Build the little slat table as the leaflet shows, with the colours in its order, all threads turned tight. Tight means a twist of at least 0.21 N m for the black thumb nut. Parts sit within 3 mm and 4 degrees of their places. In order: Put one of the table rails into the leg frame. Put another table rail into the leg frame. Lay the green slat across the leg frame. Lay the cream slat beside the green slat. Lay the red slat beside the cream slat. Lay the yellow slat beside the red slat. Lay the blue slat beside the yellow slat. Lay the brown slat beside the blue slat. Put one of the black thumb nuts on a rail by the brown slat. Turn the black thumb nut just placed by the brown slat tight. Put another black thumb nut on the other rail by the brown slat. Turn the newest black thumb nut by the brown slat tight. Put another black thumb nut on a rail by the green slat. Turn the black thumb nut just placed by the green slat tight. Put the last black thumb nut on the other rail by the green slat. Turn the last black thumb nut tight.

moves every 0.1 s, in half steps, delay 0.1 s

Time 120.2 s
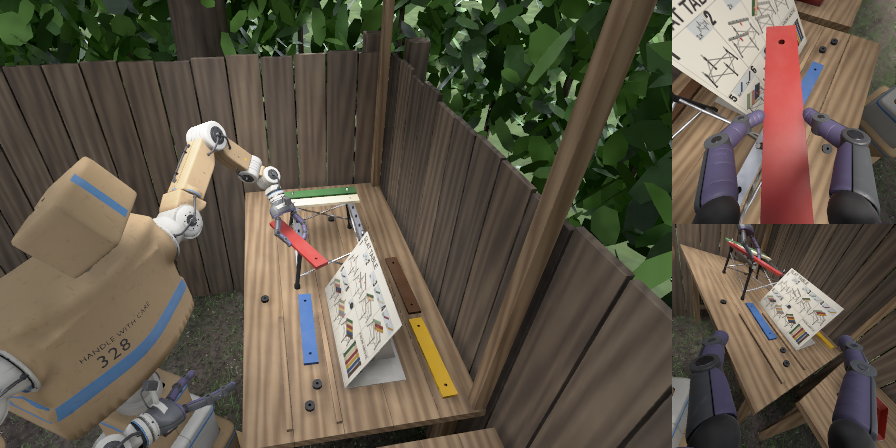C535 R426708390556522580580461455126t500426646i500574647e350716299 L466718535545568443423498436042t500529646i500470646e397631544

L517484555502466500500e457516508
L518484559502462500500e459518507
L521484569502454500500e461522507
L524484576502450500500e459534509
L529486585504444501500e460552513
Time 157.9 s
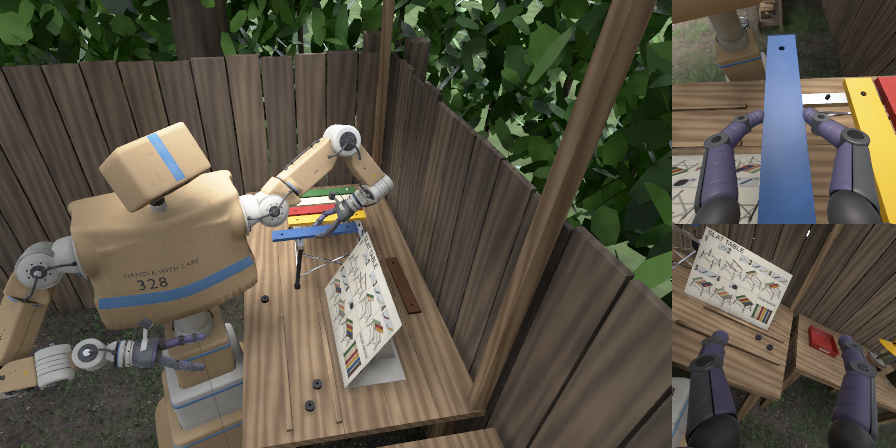C535 R415709411596522520527461412126t500426646i500574647e298716397 L487713546422562487484500599042t500529646i500470646e508629531

L541506588
L530516566
L515522540
L504522519
L499518508500500500500
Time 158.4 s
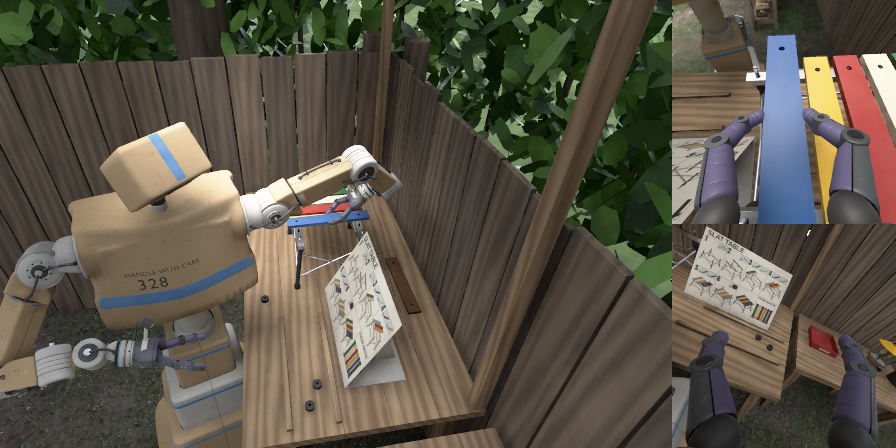C535 R415709411596522520527461412126t500426646i500574647e298716397 L496716562422562488484500599042t500529646i500470646e516645527

L497512504
L498506502
hold
hold
L496498501
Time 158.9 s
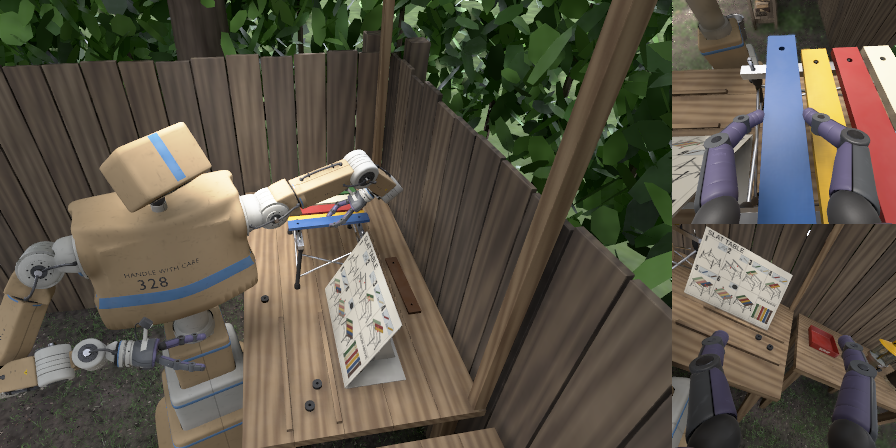C535 R415709411596522520527461412126t500426646i500574647e298716397 L496719562422561487484500599042t500529646i500470646e516646528

hold
hold
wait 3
L494496499
hold
hold
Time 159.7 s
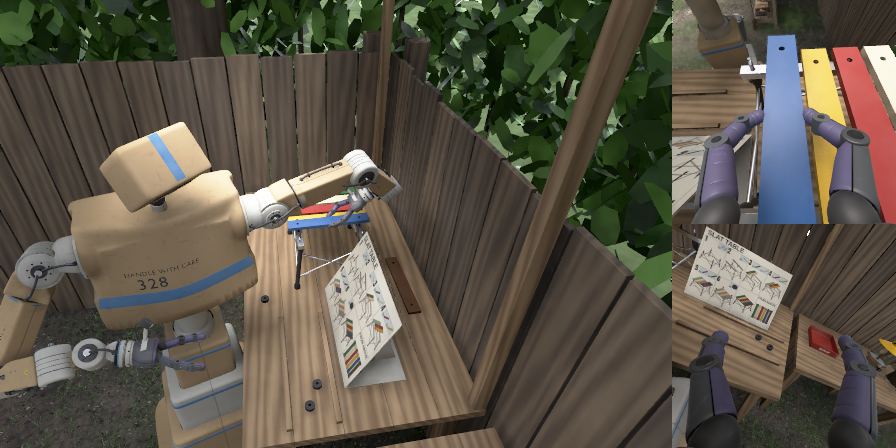C535 R415709411596522520527461412126t500426646i500574647e298716397 L495719562422561488484500599042t500529646i500470646e516646528

hold
hold
L498502500
L498506500
L498508502
L498508502500500502500
